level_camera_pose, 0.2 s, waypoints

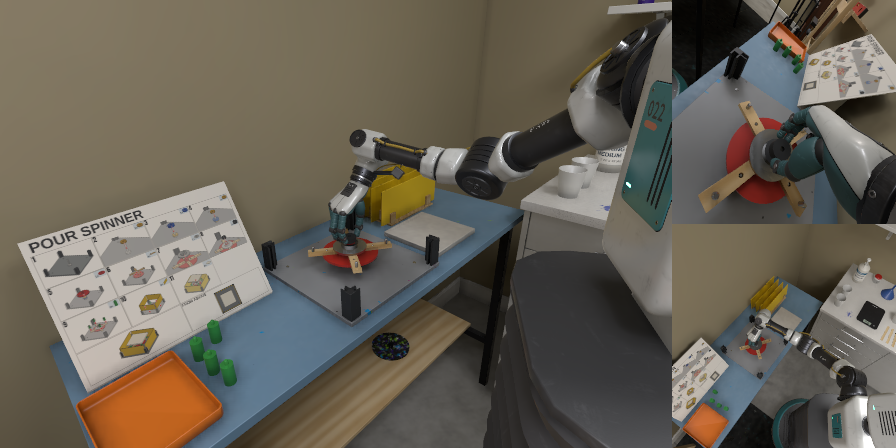R 12 470 899, 0 100 0, -77 0 -64, 32, tips 15 23 125, 24 71 126, 7 71 126, -10 40 66, -22 39 60. Base. Camera 573, -2 44 90, 100 5 0
R503618475500600500423500436032t500500500i500500500m500500500r500500500l500500500 B500500500

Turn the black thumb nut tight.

R503617475500600501424500435017t500499500i500494500m500499500
